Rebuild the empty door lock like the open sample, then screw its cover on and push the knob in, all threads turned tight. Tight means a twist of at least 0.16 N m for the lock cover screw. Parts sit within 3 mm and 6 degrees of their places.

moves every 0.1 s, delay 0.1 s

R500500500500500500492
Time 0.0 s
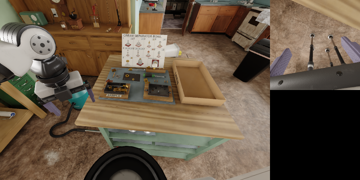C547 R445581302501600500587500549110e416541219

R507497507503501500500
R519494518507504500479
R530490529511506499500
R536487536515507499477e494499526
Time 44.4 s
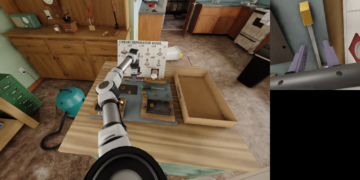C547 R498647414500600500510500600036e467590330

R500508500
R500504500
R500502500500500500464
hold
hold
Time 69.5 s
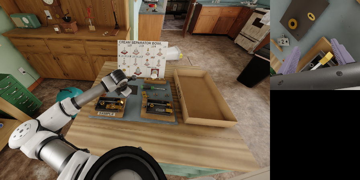C547 R478631362500592539576526440068e413591280

R449503514486480493500
R449503514485480494500
R449504513484479496500
R449503513484479497500
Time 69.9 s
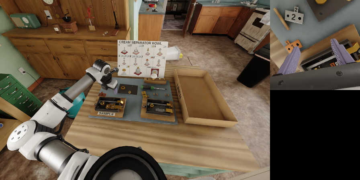C547 R456632369500598519592507463068e412591279

R455505512486482498500
R468510508491487499500
R482513505495492500500
R492508502
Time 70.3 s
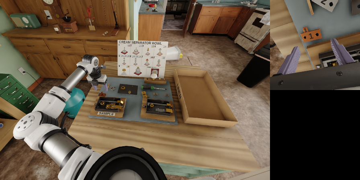C547 R439635373501600501599499485068e415587285

hold
R500500500
hold
R500501501
R501503503
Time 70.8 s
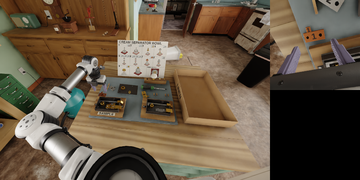C547 R438636373501600500599500486068e415588286

R501507504
R501512502
R500516501
R500517500
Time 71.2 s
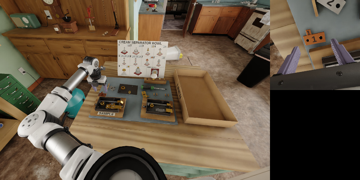C547 R438639374500600500599500486068e416589287

R499517500
R499517500
R500515500
R500509500
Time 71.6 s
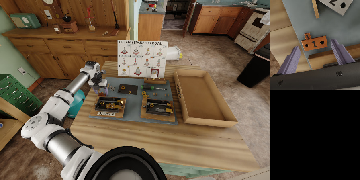C547 R438647374500600500599500486068e416592287

R500504500
hold
hold
R500500500500501500460
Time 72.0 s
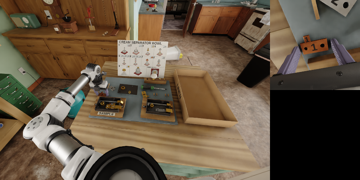C547 R438649374500600500599500486068e416594287

R500500500500501500460
R500500500500500501460
hold
R500500500500500500460
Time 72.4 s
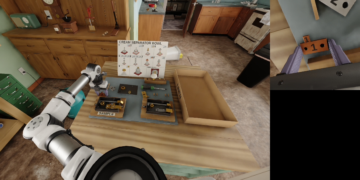C547 R438649374500600500599500486056e416593287

R500500500500500500490
R499500500500500500490
R500500500500500500490
hold
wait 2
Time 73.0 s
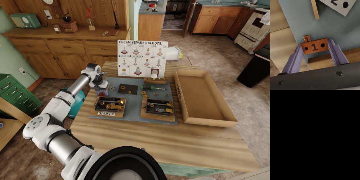C547 R438649374500600500599500486055e416593287

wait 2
R500494500e501501502
R500489502
R501492506
R501499509
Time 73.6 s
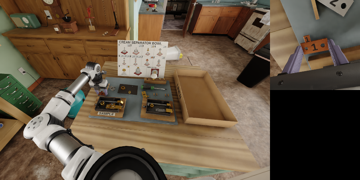C547 R438647375500600500599500486055e417593287

R501505507
R500509503
R500507501
hold
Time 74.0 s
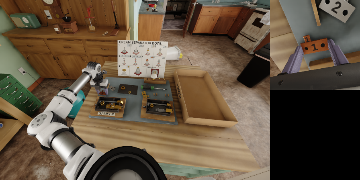C547 R438649377500600500599500486055e418594289

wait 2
R500500499500500500510
R500500500500500500506
R500500500
hold
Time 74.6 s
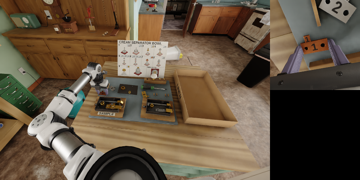C547 R438649377500600500599500486063e418594289

R500498500
R500493500
R500487500
R500481500
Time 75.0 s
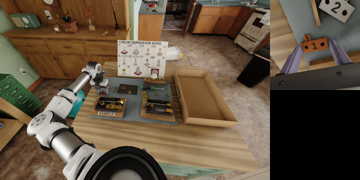C547 R439647377500600500599500486061e418593289

R500481500500506500500
R501487500500516500500
R501495500499525500494
R501498500499531500500
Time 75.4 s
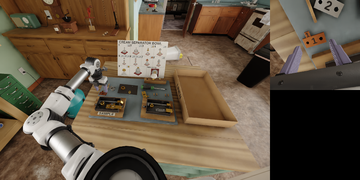C547 R439641377500600500596500470061e417589290

R501498500500533500490
R502498500500534500500
R502499500500534500496
R501500500500533500500e500500500
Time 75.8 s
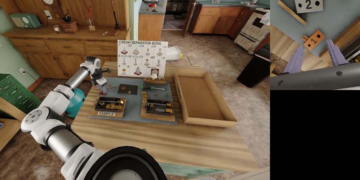C547 R439640377500600500570500429047e417587290

R501500500500533500495
R501500500500534500500
R501500500500534500496
R501501500500533500500
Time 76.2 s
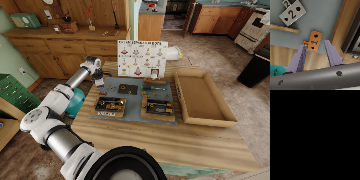C547 R440640377500600500527500404038e417587290

R501504500500529500500
R501508500500523500500
R501509500500514500500
hold
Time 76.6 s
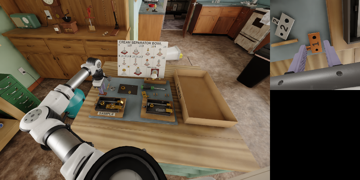C547 R440643377500600500488500401038e417586290

R500501500500501500500
hold
hold
R500502500
R501505500
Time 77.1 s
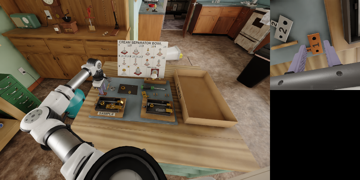C547 R440643377500600500486500401038e417587290

R501509500500499500500
R500510500
R500511500
R500510500
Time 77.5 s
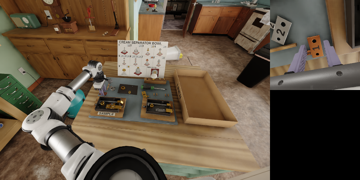C547 R440647377500600500487500401038e417588290

R500508500
R500505500
hold
R500501500500500500462
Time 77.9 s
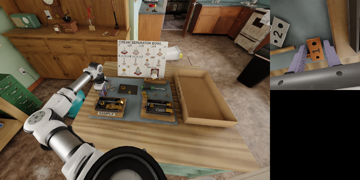C547 R440650377500600500487500401038e417590290

hold
hold
hold
hold
hold
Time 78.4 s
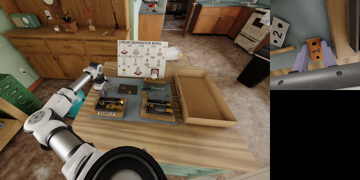C547 R440650377500600500487500401027e417590290

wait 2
R500498500
R500495500e500501500
R500488500
R500482500
R502474499
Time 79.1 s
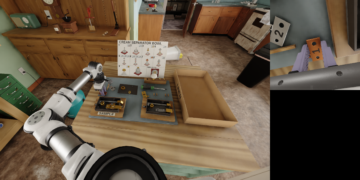C547 R441647377500600500487500401027e417589290

R507470497
R522474491
R538483485
R547492481
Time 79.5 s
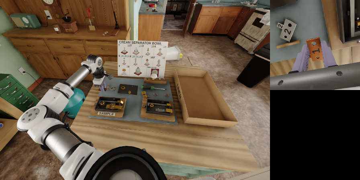C547 R445636375500600500487501401027e417584290

R550497480
R551500479e504506506
R551500479499501500500
R551500480
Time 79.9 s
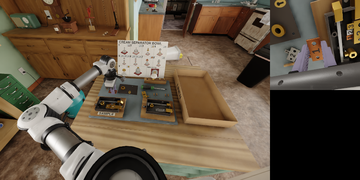C547 R466634367500600500487500401027e417584291

R550500480
R551500480
R551499479
R551499479e515504520
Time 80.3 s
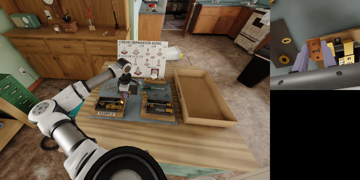C547 R487634358499600500486500401027e422584297

R550500480
R550500480
R551500480
R551500479500501499500
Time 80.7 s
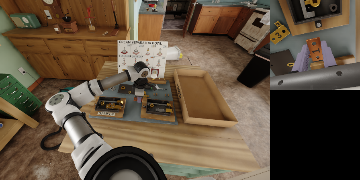C547 R509633349499600500486500401027e430585307

R551499479
R550499480e534503526
R548501481
R536507485
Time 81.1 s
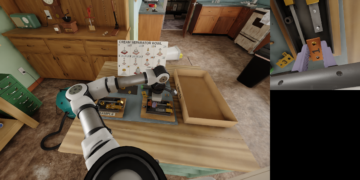C547 R531633340500600500485500401027e444585319

R523512491
R510509496
hold
hold
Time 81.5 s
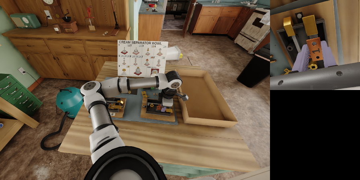C547 R542637335500600500485499401027e453587324

hold
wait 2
R500500501501501500500
hold
R500501500
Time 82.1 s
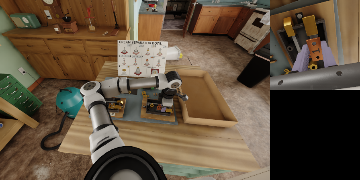C547 R542637335500600500485500401027e452587324

R500502500
R500504500
R500505500
R500505500
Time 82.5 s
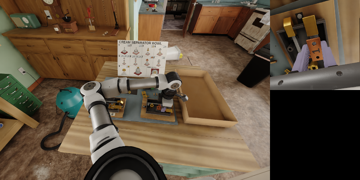C547 R542638335500600500484500401027e452587324

R500504500
R500504500
R500505500
R500505500
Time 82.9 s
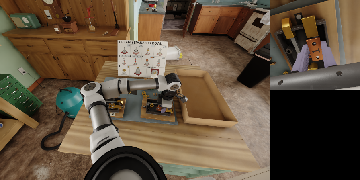C547 R542640335500600500484500401027e452588324

R500505500
R500505500
R500504500
hold
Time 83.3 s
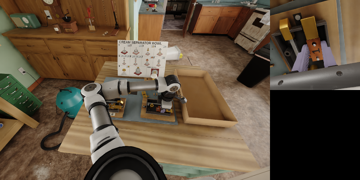C547 R542642335500600500484500401027e452589323

hold
R500501500500500500510
R500501500500500500504
hold
R500501500
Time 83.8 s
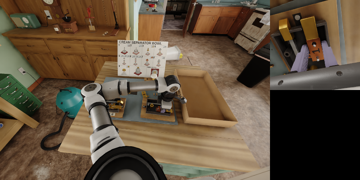C547 R542642336500600501485501401036e452589323

hold
hold
R500498500
R500494500
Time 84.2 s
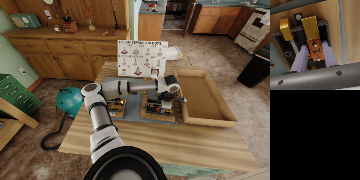C547 R542643336500600500484500401031e452589323

R500487501
R501479503
R493478509503502500500
R478483516508505500500
